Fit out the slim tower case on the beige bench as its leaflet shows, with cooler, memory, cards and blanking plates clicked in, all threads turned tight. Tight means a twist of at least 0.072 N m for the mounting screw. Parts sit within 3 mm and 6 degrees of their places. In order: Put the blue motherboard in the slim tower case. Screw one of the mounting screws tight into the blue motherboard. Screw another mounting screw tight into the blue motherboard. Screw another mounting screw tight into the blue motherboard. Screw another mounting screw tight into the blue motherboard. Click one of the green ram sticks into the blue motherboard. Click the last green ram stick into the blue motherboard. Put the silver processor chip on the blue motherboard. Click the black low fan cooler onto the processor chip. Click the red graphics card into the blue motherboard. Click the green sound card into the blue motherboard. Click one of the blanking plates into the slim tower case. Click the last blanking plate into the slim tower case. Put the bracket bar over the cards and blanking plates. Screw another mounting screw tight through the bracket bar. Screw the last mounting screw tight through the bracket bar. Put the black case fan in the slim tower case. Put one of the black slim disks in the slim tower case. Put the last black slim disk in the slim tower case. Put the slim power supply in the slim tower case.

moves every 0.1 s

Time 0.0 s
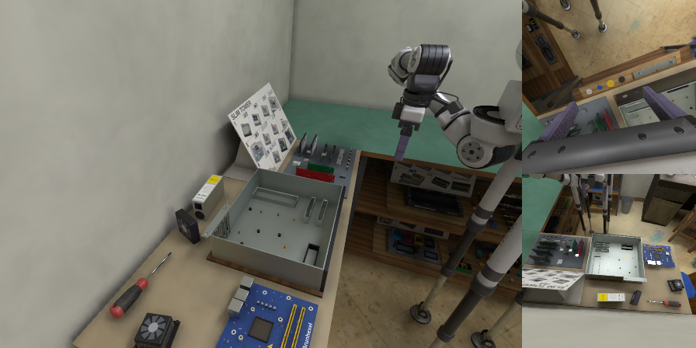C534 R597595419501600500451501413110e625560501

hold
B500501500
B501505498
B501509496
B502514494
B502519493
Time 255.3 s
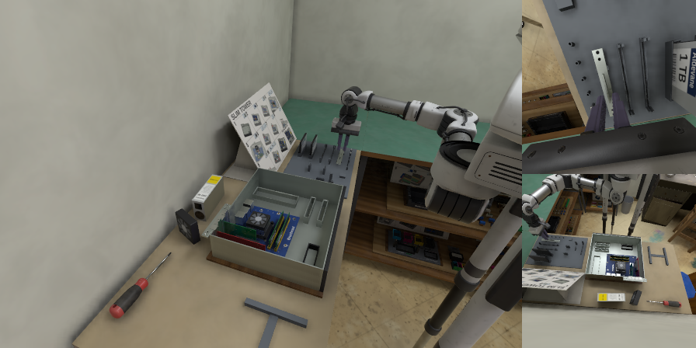C534 R588648513500600500407500535013e655592453

R501509498
R501511498
R500509499
R500508500
R500508500
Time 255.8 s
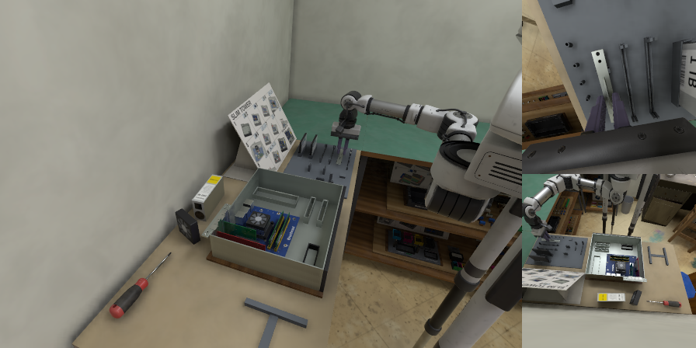C534 R588652512500600500406500535013e656594453

hold
hold
hold
R500500500499500499487
hold
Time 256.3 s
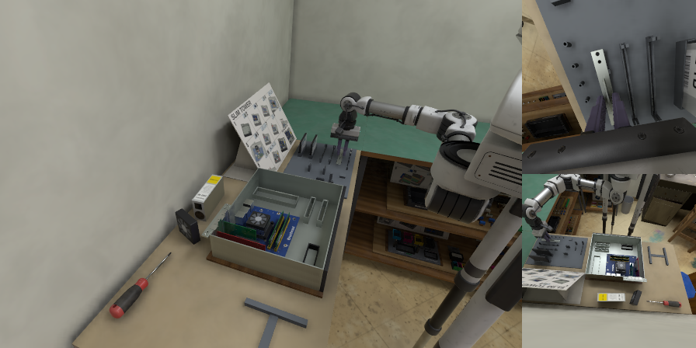C534 R588653512501600499407501535013e656594453

R500500500500500500500
R500500500
hold
hold
hold
hold
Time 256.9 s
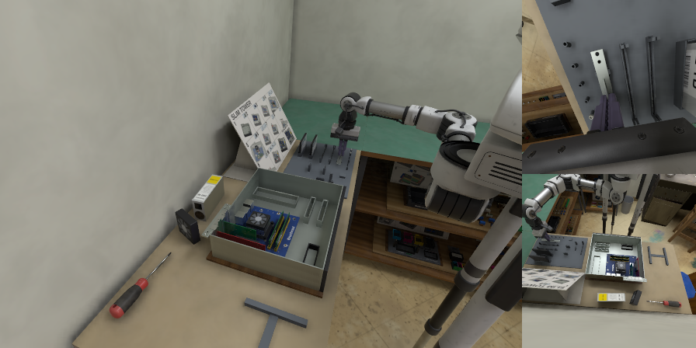C534 R588653512501600500407501535002e656594453

R500490500
R500477500
R499461500
R497452497
R488454488
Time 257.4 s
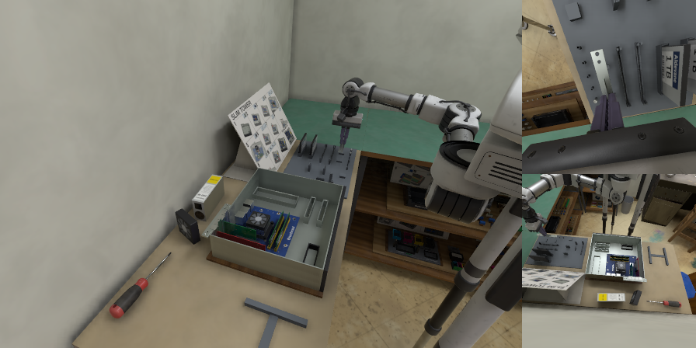C534 R588637512501600500407501536002e655587453

R477463478
R467478470
R461491464
R460499462
R459500462
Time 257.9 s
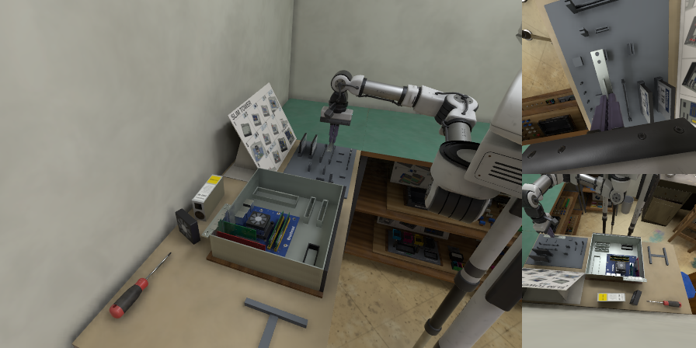C534 R570629494501600500407501536002e650580454

R459500462
R459500461
R460500461
R460499462
R459500462
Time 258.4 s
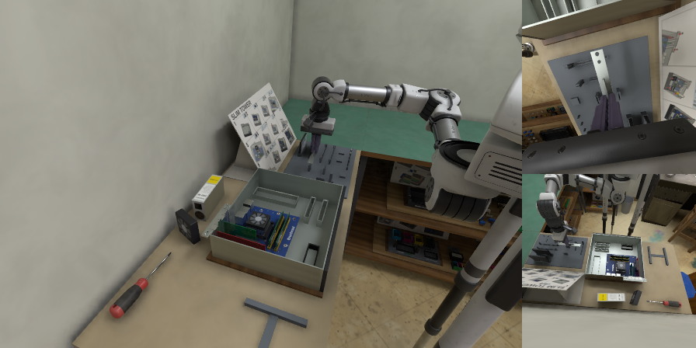C534 R549629473501600500407501536002e638578458

R459500461
R460500461
R460499462
R459500462
R459500462
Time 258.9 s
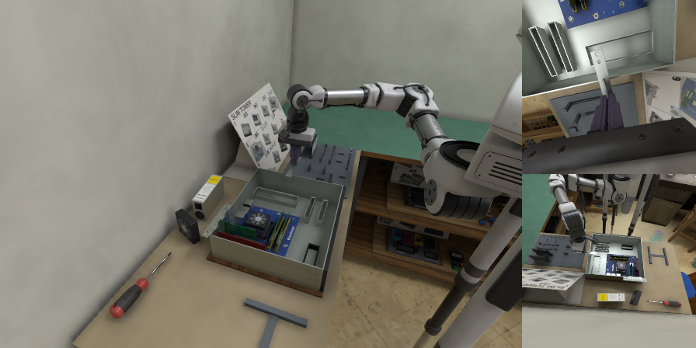C534 R528629452501600500407501536002e619575461

R460500461
R460500462
R459500462
R459500462
R460499461
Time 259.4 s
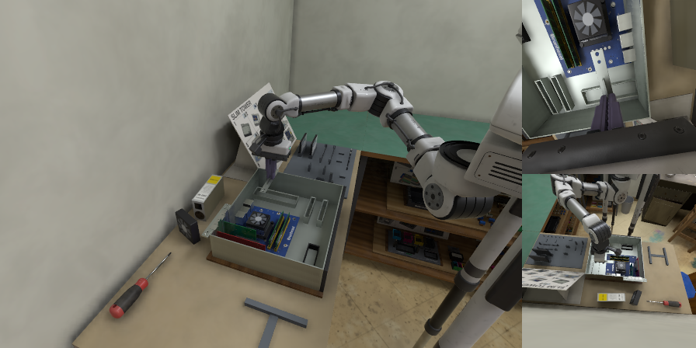C534 R507629432501600500407501536002e595573459

R460499461
R460500461
R459500462
R459500462500501501500
R460500462
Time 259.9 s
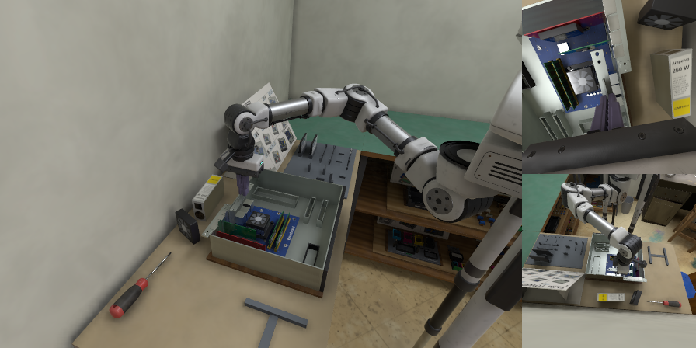C534 R486629411501600500407501536002e570572450

R460500462
R462500463
R470504471
R481508482
R491507492
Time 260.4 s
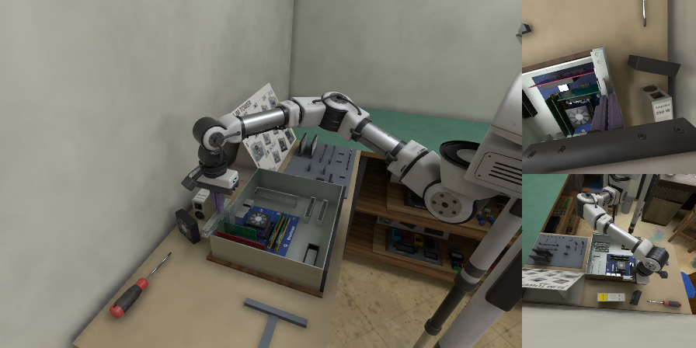C534 R471631396501600500407501537002e551574437

R497502497
hold
hold
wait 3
R500504500
R500507501
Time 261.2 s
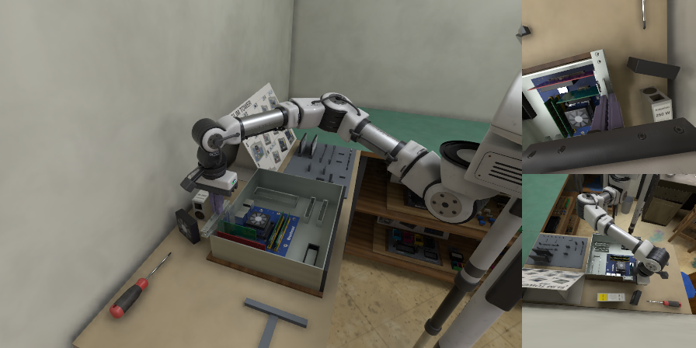C534 R471632396500600500407500536002e551574437

R500508501500500499500
R500506500
R500505500
R500505500
hold
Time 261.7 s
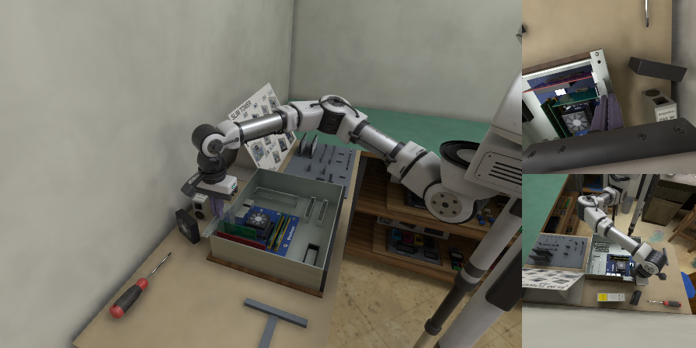C534 R471635396501600500407501536002e550576437

hold
R500501500
R500500500500500500510
hold
hold
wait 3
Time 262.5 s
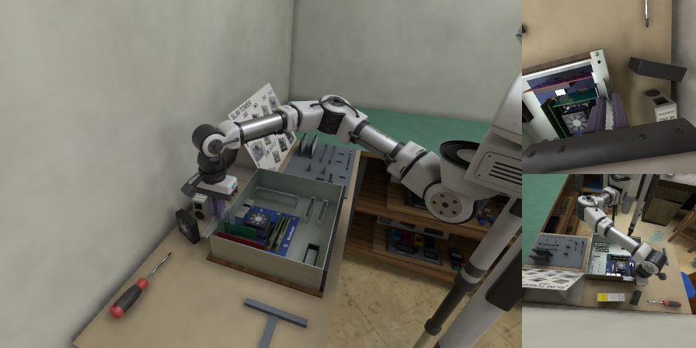C534 R471635396501600500407501537012e550576437

R503490503500501500507
R509483508500503500500
R522486520500507500500
R534495530500511500500
R540499536500513500500
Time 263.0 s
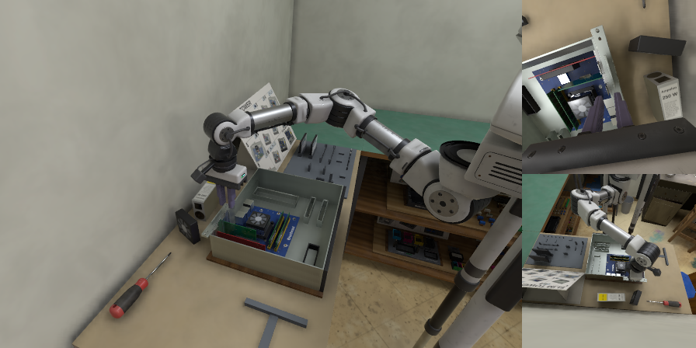C534 R477630402501600500410501543019e559572443

R541500536500514500500
R541500536500514499500
R541500536500514499500
R541500537500514499500
R542500537500514500500
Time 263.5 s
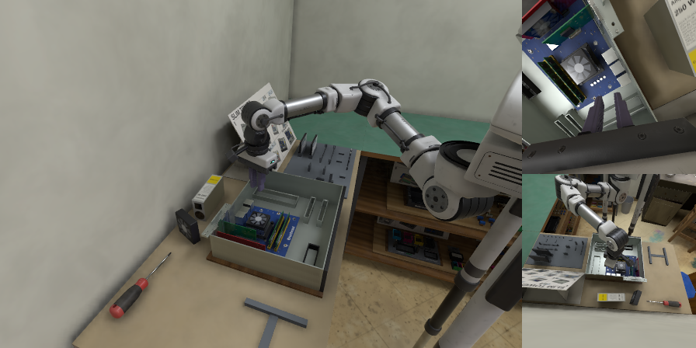C534 R500630423501600500425500566019e584570455

R541500536500514500500
R541500536500514500500
R541500536500514499500
R541500537500514499500
R541500537500514499500
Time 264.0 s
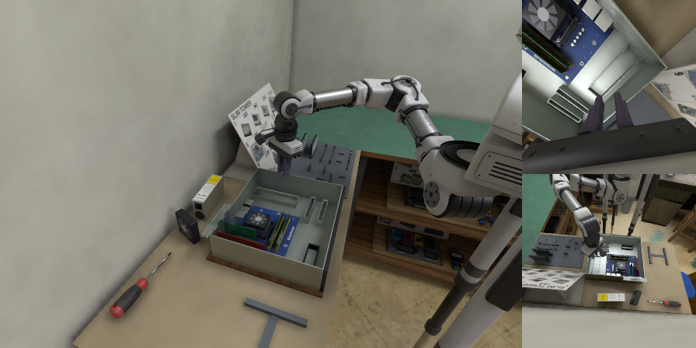C534 R521630443501600500445500583019e610569460

R541501536500514500500
R541500536500514500500
R541500536500514500500
R541500536500514499500
R541500536500514499500
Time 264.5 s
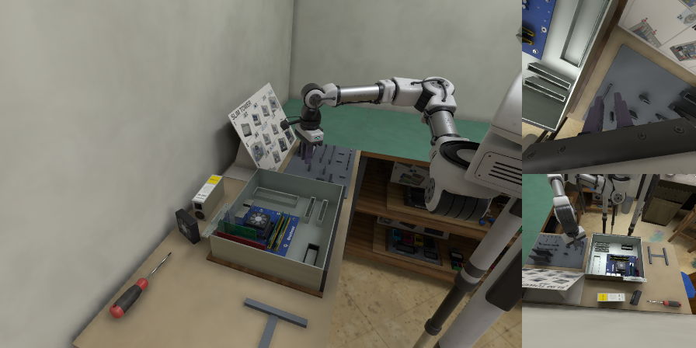C534 R543630462501600500468501595019e632569457

R541500536500514500500
R542500537500514500500
R542500537500514499500
R541500536501514499500
R540500536501514500500
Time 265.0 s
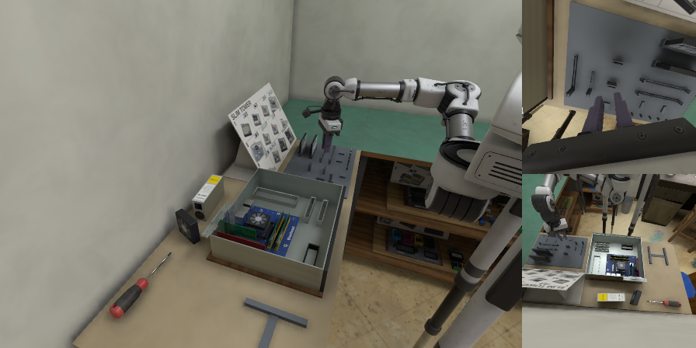C534 R564630482501600499493501600019e648570452

R541500536500514500500
R541501536500514500500
R541501536500514500500
R541500536500514500500
R541500536500514500500
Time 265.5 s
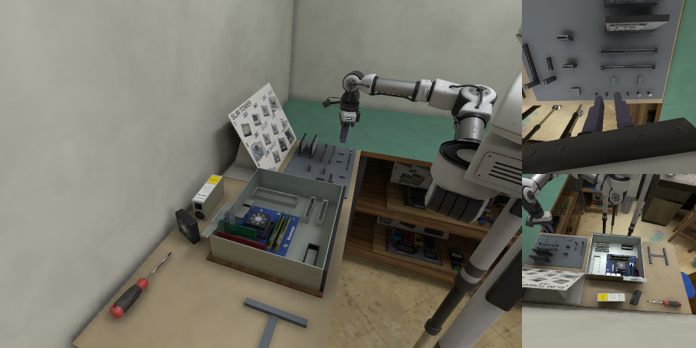C534 R585630502500600499519501598019e657572448

R539505534501514499500
R534512530501512499500
R522523520501508500500
R511532510500503500500
R504533504
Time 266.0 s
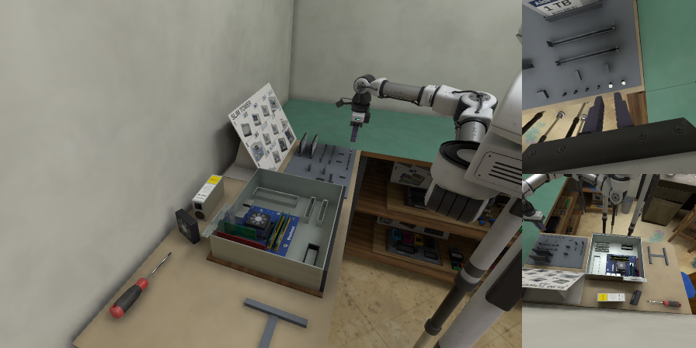C534 R599639515500600499536501593019e659578448

R500529501
R499517500
hold
hold
hold
R501500500
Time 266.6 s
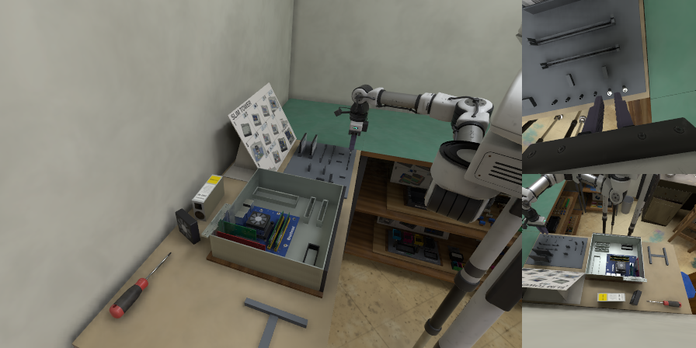C534 R599647515501600499535501594019e660582449

R501503500
R500508500
R500512500
R500512500
R500510500
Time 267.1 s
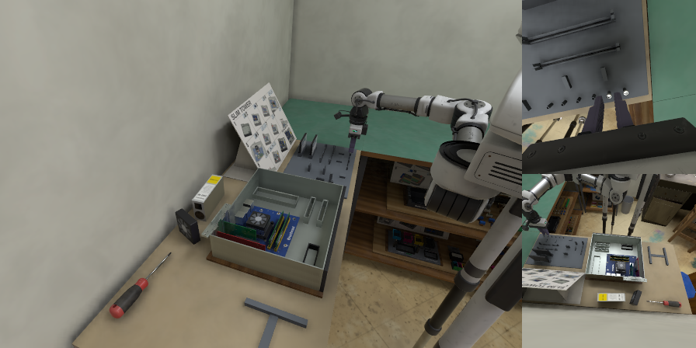C534 R600651515501600499535500594019e660583449

R500509500
R500507500
hold
hold
R500500500501500500481
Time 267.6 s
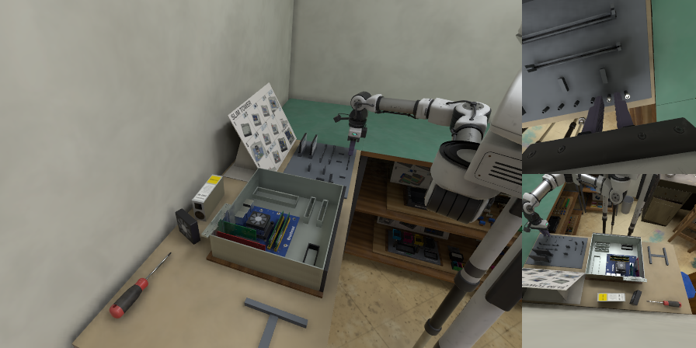C534 R600653515501600499535501594019e660585449

hold
hold
hold
hold
hold
R500487500
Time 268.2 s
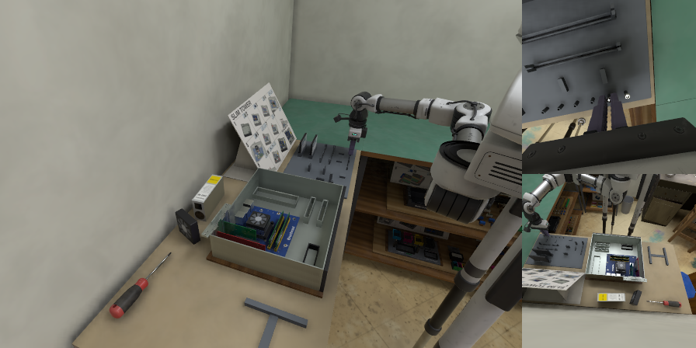C534 R600653515500600500535500594008e660585449

R500473500
R499458499
R496452496
R485455486499496500500
R474466476499491500500
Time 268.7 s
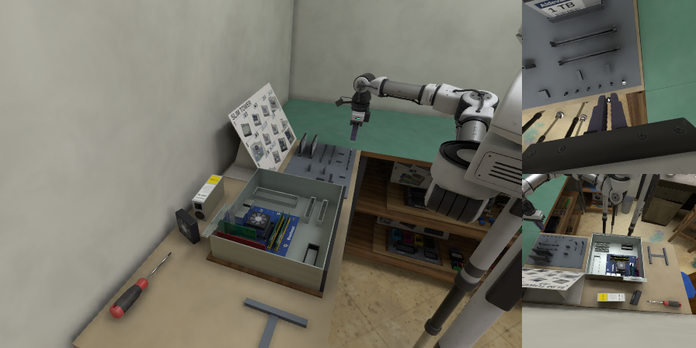C534 R597633512500600500534500594008e659575447

R466481468500488500500
R462493463500487500500
R460499462500487500500
R459501462499487500500
R458501462499487500500
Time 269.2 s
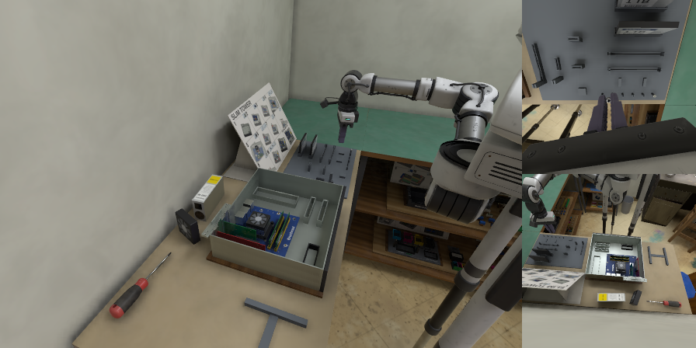C534 R578628493501600500511500599008e655570448

R459500461499487500500
R460500461500486500500
R460500462500487501500
R459500462500487501500
R459500462499487500500
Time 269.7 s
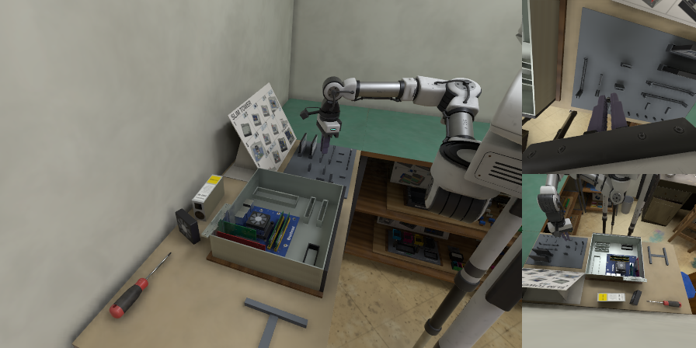C534 R559628475501600500489500599008e645568453

R459500462499487500500
R460500462500487500500
R460500462500487500500e464508514
R460500461500487500500e460515515
R459501462499486500500e457512512
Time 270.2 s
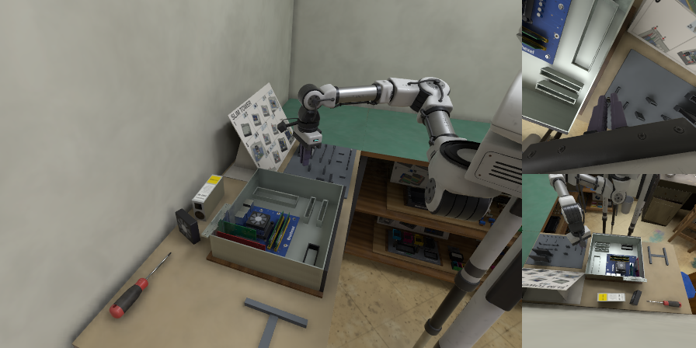C534 R536628452501600500463500593008e625570459

R459500462500487500500
R460499462500487501500
R460500461500487501500
R460500462499487500500
R459500462500487500500
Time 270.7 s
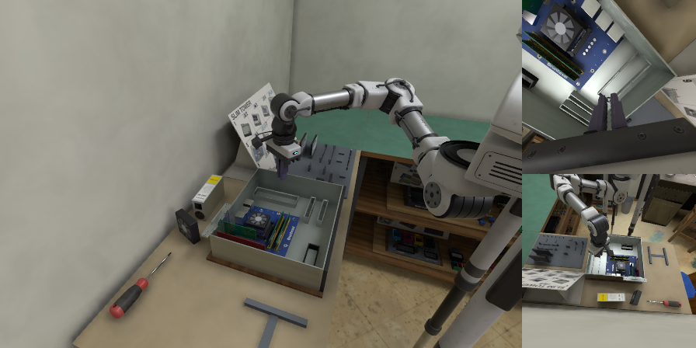C534 R515628431501600500442501582008e600571460

R460500462500487501500
R460500461500486501500
R460500462500486500500
R459500462500487500500
R459500462499487501500
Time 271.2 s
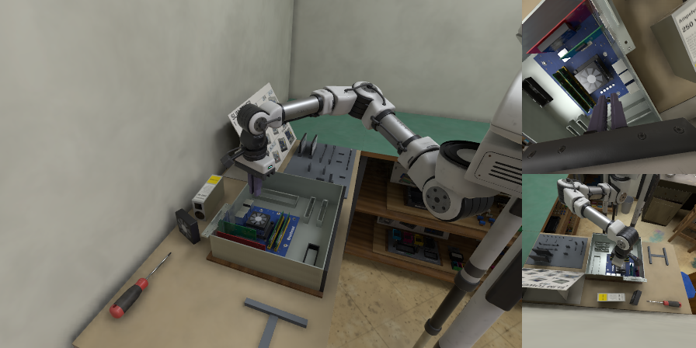C534 R496629413502600501425501567008e574571452

R460500461499487501500
R460500462500487500500
R460500462500487500500
R460500462500487501500
R462501464500488501500
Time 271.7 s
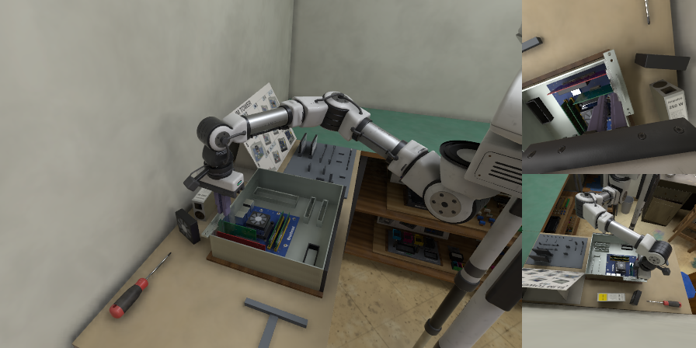C534 R474629390502600500411501545008e550574436

R471507473500491501500
R483513484500494501500
R493510494
R498504498
hold
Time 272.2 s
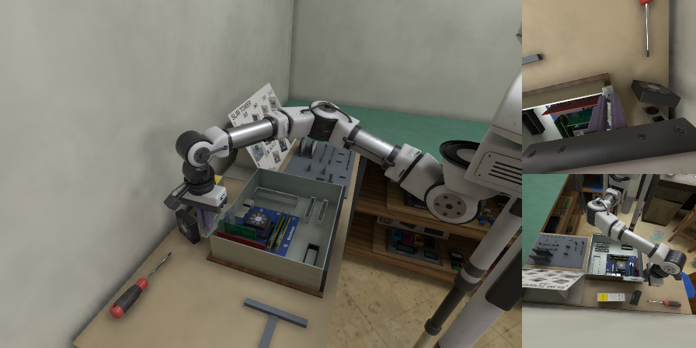C534 R465632382501600500407501536008e542577428

R500500500
hold
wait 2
R500504501
R500507501
R500508501
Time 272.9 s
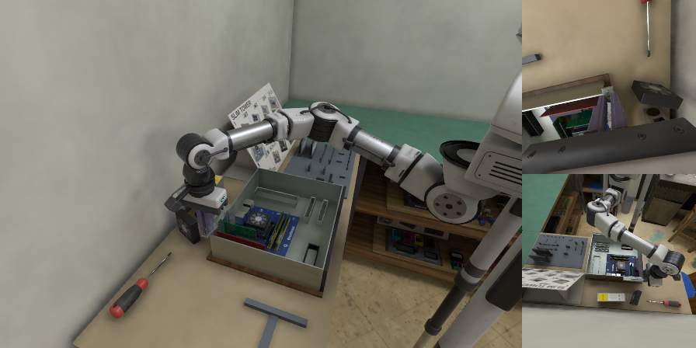C534 R465634382501600500407501536008e542578428

R499506500
hold
hold
R500500500
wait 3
R500500500500500500510
R500500500500500500504
hold
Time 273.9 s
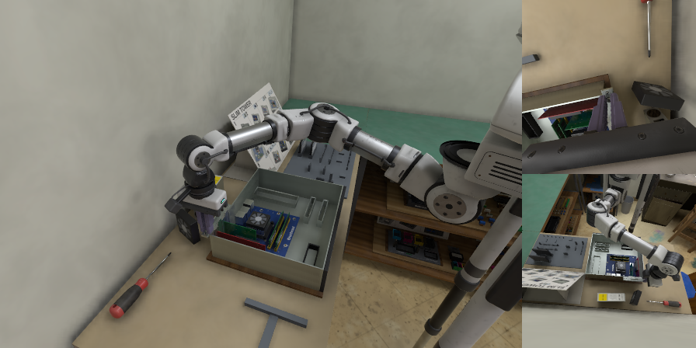C534 R465635382501600500407501536009e542578428

hold
R500500498
R501501493
R503501493
R507501504
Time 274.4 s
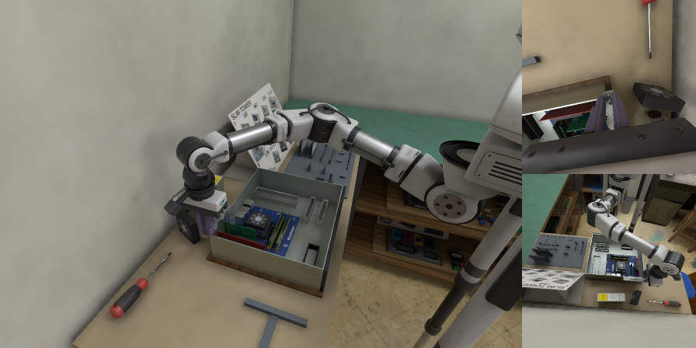C534 R465635380500600500407500536013e542578428

R507501511
R501501512
R494500504
R490500492
R492500485
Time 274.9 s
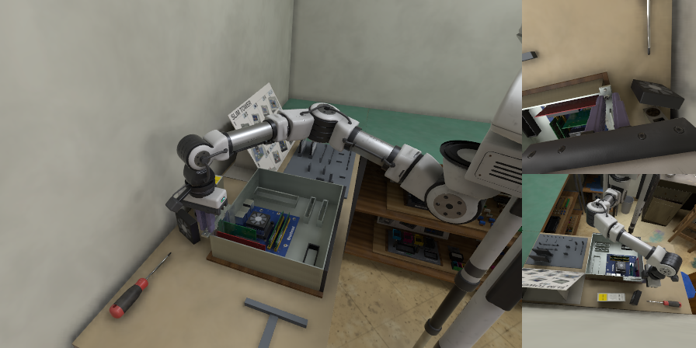C534 R465635382501600500407501536013e542579428

R500500488
R507500497
R510500509
R508500514
R501500512
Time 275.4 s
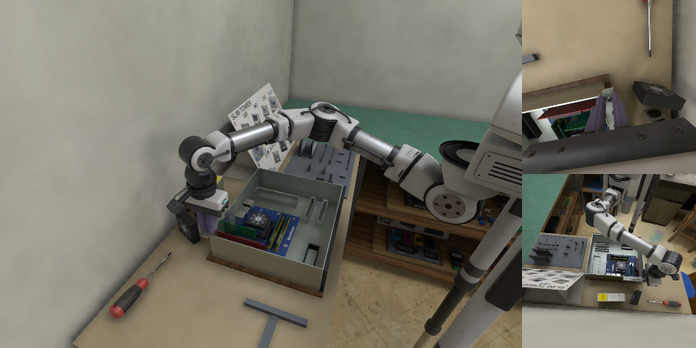C534 R466635382500600500407500536013e543578430

R494500504
R491500492
R493500486
R500500488
R507500496
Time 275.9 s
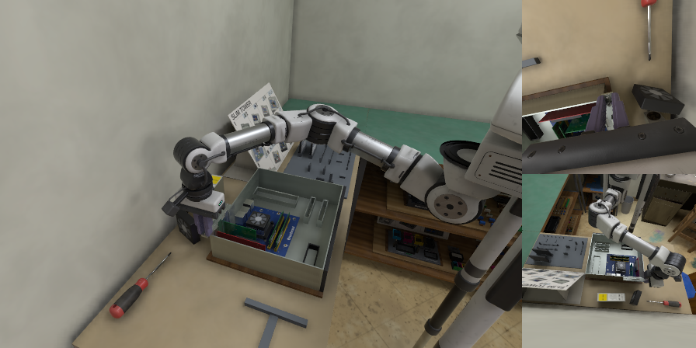C534 R464635380501600500407501536012e541579427

R510500508
R508499514
R501500512
R494500504
R490500492
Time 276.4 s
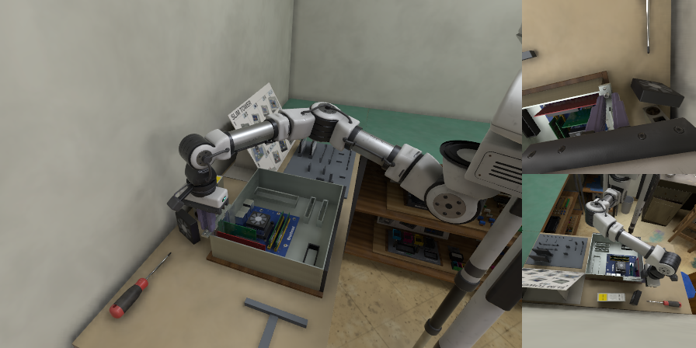C534 R465635384501600500407501536013e542579429

R493500486
R500500488
R507500496
R510500508
R508500514
